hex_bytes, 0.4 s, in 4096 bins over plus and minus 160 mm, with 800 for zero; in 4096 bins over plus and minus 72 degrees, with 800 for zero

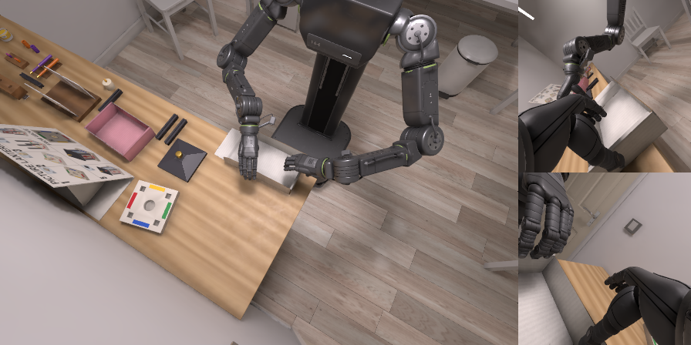R -34 846 364, -1 92 -39, -2 -39 -92, 81, tips 14 -10 104, 18 88 105, 3 90 106, -11 90 102, -24 87 86. L 123 851 360, -20 98 5, 84 20 -50, 62, tips 12 -2 105, 17 -77 105, 3 -77 105, -10 -77 102, -23 -78 90. Base. Camera 1734, -2 93 38, 100 2 0

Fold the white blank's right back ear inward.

4B583D7D373089A6EB0007F38017FE8008008008008008008008008008008008008015FF90E72084B7F139F8008008008008008007FE80D802800800800800800800800800800
